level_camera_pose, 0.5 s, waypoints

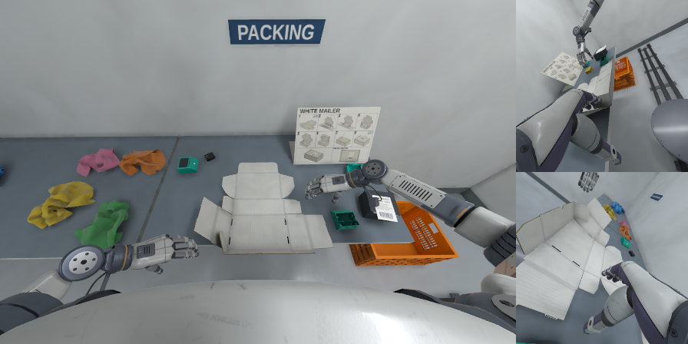R 260 633 342, -13 99 1, -98 -13 13, 96, tips 15 -9 124, 21 103 125, 4 103 125, -12 103 122, -28 102 103. L -250 593 100, 19 98 1, -90 18 -41, 96, tips 15 12 123, 21 -106 124, 4 -106 126, -12 -106 122, -27 -100 105. Base. Head 0 53. Camera 1556, 0 80 60, 100 0 0
R565658335487599501402487513096t500500500i500500500m500500500r500500500l500500500 L438648275519598501410518459096t500500500i500500500m500500500r500500500l500500500 B500500500 E500500

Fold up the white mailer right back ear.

R565658335487599501402487513051t556594463i505538475m500543484r496530485l492514490 Lr500499500l499495497 E499500
